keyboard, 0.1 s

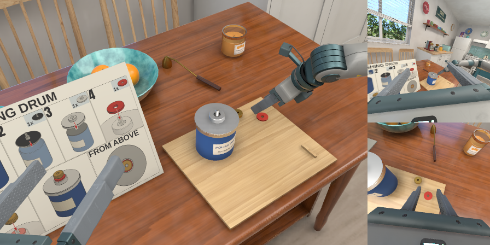R 219 721 784, -39 83 39, 72 0 70, 52. L -151 400 306, 30 9 95, 89 -37 -25, 128. Camera 786, -1 71 70, 100 1 0

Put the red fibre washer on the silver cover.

R> f2
